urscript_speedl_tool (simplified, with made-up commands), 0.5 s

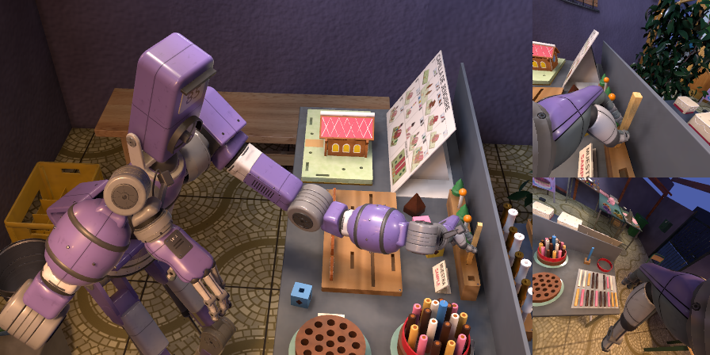R -147 887 709, 0 100 0, 82 0 -57, 96, tips 15 -12 123, 21 106 124, 4 106 125, -13 107 122. L 483 1240 1118, 70 71 -7, -11 0 -99, 2, tips 15 -33 124, 16 -56 126, 7 -43 70, -10 -40 62. Base. Camera 2171, -2 66 75, 100 3 0

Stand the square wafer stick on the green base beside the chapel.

right: speedl(in_tool([0.000, 0.000, 0.000, 0.00, 0.00, 0.00]), a=5)
right: rq_move(0)
right: set_thumb([0.000, 0.000, 0.000])
right: set_index([0.000, 0.000, 0.000])
right: set_middle([0.000, 0.000, 0.000])
right: set_ring([0.000, 0.000, 0.000])
left: speedl(in_tool([0.081, -0.057, -0.115, 0.00, 0.00, 0.00]), a=5)
left: rq_move(255)
left: set_thumb([0.000, 0.000, 0.000])
left: set_index([0.000, 0.002, 0.001])
left: set_middle([0.000, -0.002, -0.003])
left: set_ring([0.000, -0.002, -0.003])
set_base([0.000, 0.000, 0.000])
